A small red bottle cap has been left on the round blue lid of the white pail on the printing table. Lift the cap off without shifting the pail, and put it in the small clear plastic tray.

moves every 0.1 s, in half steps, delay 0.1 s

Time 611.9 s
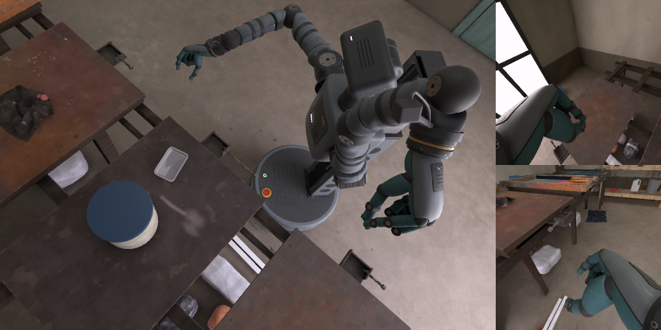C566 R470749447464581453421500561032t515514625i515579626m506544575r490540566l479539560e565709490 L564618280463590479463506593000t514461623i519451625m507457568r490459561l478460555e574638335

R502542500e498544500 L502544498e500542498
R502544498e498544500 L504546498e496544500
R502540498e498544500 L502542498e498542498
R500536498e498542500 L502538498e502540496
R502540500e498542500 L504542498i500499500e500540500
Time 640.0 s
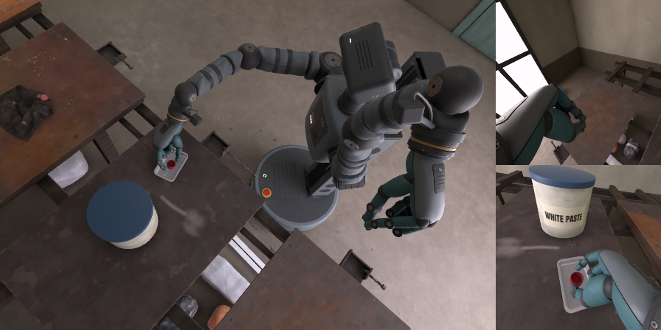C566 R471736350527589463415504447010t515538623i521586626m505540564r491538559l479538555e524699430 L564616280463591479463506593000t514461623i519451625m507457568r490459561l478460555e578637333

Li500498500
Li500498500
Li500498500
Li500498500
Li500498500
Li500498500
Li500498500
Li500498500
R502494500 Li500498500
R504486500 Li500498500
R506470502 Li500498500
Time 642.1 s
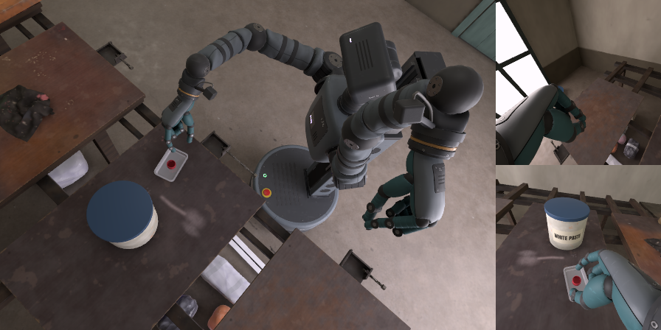C566 R480710356527589463415504447016t514533624i521587626m505540564r491538559l479538555e527685438 L564616280463590479463506593000t514461623i519451625m507457568r490459561l478460555e577637333

Li500498500
Li500498500
Li500498500
Li500498500
Li500498500
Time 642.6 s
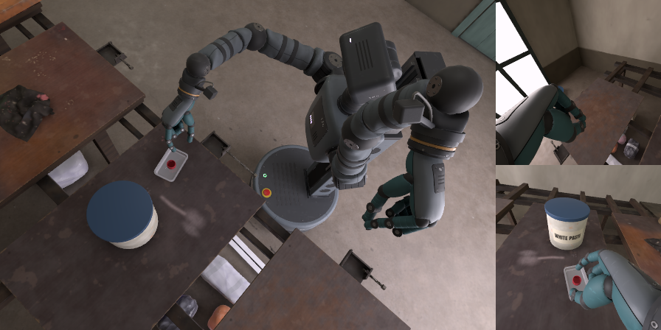C566 R480710356527589463415504447016t514533624i521587626m505540564r491538559l479538555e527685438 L564616280463591479463506593000t514461623i519451625m507457568r490459561l478460555e577637333

Li500498500
Li500498500
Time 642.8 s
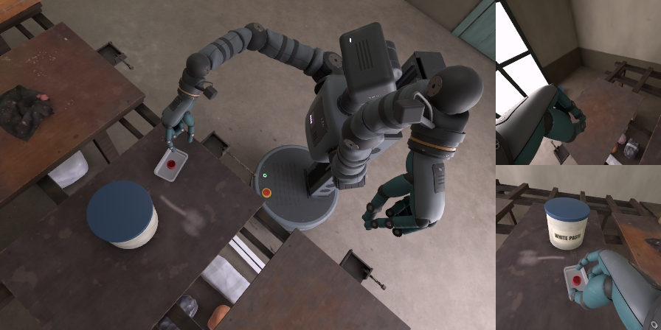C566 R480710356527589463415504447016t514533624i521587626m505540564r491538559l479538555e527685438 L564616280463591479463506593000t514461623i519451625m507457568r490459561l478460555e577637333

Li500498500
Li500498500
Li500498500
Li500498500
Li500498500
Li500498500
Li500498500
Li500498500
Li500498500
Li500498500
Li500498500
Li500498500
Li500498500
Li500498500
Li500498500
Li500498500
Li500498500
Li500498500
Li500498500
Li500498500
Li500498500
Li500498500
Li500498500
Li500498500
Li500498500
Li500498500
Li500498500
Li500498500
Li500498500
Li500498500
Li500498500
Li500498500
Li500498500
Li500498500
Li500498500
Li500498500
Li500498500
Li500498500
Li500498500
Li500498500
Li500498500
Li500498500
Li500498500
Li500498500
Li500498500
Li500498500
Li500498500
Li500498500
Li500498500
Li500498500
Li500498500
Li500498500
Li500498500
Li500498500
Li500498500
Li500498500
Li500498500
Li500498500
Li500498500
Li500498500
Li500498500
Li500498500
Li500498500
Li500498500
Li500498500
Li500498500
Li500498500
Li500498500
Li500498500
Li500498500
Li500498500
Li500498500
Li500498500
Li500498500
Li500498500
Li500498500
Li500498500
Li500498500
Li500498500
Li500498500
Li500498500
Li500498500
Li500498500
Li500498500
Li500498500
Li500498500
Li500498500
Li500498500
Li500498500
Li500498500
Li500498500
Li500498500
Li500498500
Li500498500
Li500498500
Li500498500
Li500498500
Li500498500
Li500498500
Li500498500
Li500498500
Li500498500
Li500498500
Li500498500
Li500498500
Li500498500
Li500498500
Li500498500
Li500498500
Li500498500
Li500498500
Li500498500
Li500498500
Li500498500
Li500498500
Li500498500
Li500498500
Li500498500
Li500498500
Li500498500
Li500498500
Li500498500
Li500498500
Li500498500
Li500498500
Li500498500
Li500498500
Li500498500
Li500498500
Li500498500
Li500498500
Li500498500
Li500498500
Li500498500
Li500498500
Li500498500
Li500498500
Li500498500
Li500498500
Li500498500
Li500498500
Li500498500
Li500498500
Li500498500
Li500498500
Li500498500
done
